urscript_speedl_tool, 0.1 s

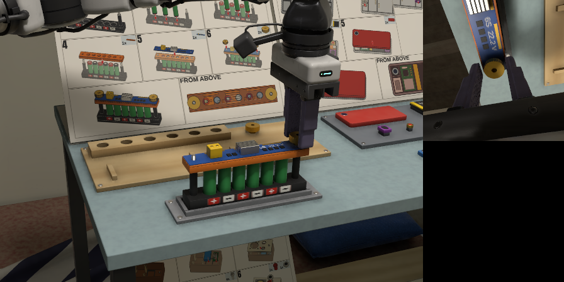R 129 341 786, 0 100 0, -36 0 93, 32. Base. Camera 438, 1 41 91, 100 -1 0

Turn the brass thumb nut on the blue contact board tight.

speedl(in_tool([0.000, 0.000, 0.000, 0.00, -0.01, -2.03]), a=5)
rq_move(181)
set_base([0.000, 0.000, 0.00])
